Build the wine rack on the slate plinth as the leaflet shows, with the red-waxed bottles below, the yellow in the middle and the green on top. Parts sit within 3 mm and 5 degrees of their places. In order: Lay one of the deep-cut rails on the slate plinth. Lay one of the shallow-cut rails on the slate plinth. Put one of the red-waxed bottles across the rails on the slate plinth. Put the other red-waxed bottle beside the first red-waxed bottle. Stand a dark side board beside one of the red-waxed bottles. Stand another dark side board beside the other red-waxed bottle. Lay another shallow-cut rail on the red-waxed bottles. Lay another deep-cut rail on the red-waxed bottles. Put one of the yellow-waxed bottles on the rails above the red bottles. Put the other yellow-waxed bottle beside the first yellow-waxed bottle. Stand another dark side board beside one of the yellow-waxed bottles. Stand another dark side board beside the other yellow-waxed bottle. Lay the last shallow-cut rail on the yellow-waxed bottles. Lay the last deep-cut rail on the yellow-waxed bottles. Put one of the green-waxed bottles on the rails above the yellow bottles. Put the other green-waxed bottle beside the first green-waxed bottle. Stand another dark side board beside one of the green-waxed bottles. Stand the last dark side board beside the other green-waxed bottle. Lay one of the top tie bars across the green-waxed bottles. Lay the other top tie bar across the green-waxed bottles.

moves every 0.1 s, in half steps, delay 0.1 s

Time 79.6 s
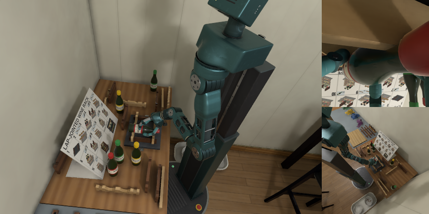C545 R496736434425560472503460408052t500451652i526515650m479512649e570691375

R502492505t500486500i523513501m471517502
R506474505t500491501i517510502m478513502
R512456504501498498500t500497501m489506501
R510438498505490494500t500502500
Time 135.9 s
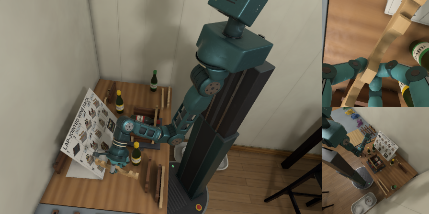C545 R471714367492600495537507592007t500479653i506503648m494504648e537694397

R503416593494548508500i485481484m517480481
R505426601495550506500i486481485m517480482
R510448610496554500500i486480485m516479482
R515470617496556496500i487480485m516479482
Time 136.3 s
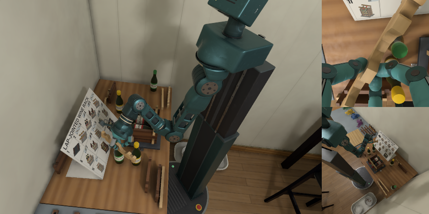C545 R472699388486599494567514573007t500479653i506503648m494504648e536694402

R519490622495558493500t500540471i487480486m515479483
R523504623495558493500i488480486m515479483
R526516623497556492500i488480487m514479484
R528524622500554491500i489480487m514479484
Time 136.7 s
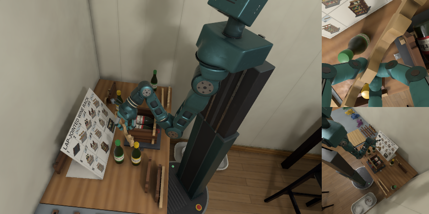C545 R477699413489599495591512539007t500479653i506503648m494504648e540694408

R532534619503552490500i490479487m514478484
R532540615503548490500t500540470i490479487m513478484
R530548605504544493500i490480487m513478484
R526552591504538493500i490480488m512478484
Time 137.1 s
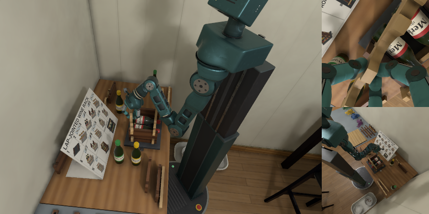C545 R484707437494600498600507505007t500479652i506503648m494504648e545695410

R520552564503526495500i491480488m512477484
R514546538504516497500i491480489m512477485
R506528519t500541470i491480488m512477485
Ri491480488m512477485
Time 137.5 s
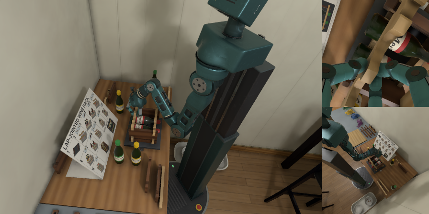C545 R487716446496600500600504492007t500479652i506503648m494504648e548695408

Ri491480488m512477485
Ri491480488m512477485
R500502500i491480488m512478485
R500504500501500498500i491480489m512478485
R498506499500500496500i491480489m511478485
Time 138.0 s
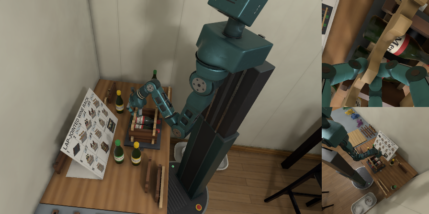C545 R487716446496600501600504492007t500479652i506503648m494504648e548695408

R498508499500500496500i491480489m511478485
R497508501500500496500i491480489m511478485
R497508501500500496500i491480489m511478485
R497508501i491480489m511478485
